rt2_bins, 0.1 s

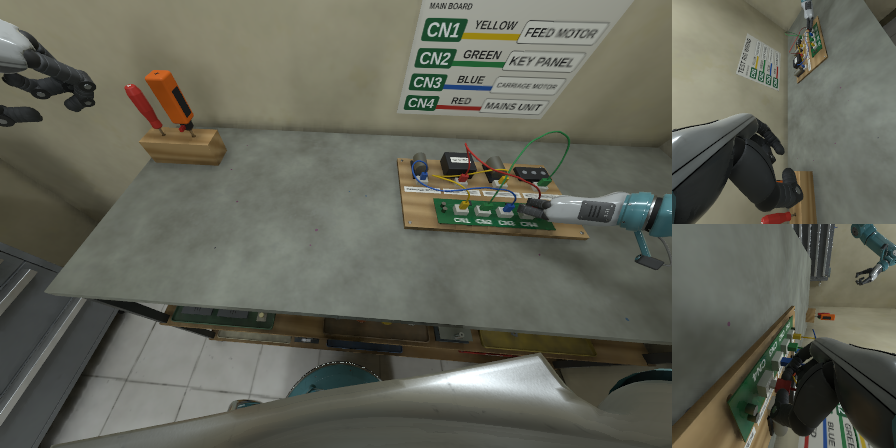R 435 -496 846, 72 -11 -68, 20 98 5, 5, tips 15 33 106, 19 60 108, 6 45 63. L 502 289 1092, 34 16 -93, -43 90 0, 14, tips 17 -26 106, 18 -67 108, 6 -44 74. Base. Camera 181 -11 1251, 56 -8 -83, -15 -99 0

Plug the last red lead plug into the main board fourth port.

0 127 128 127 130 128 123 255 128 127 128 128 129 128 128 128 128 128 128 128 128 128 128 216 128 128 128 128 128 128 128 128 128 128 128 128
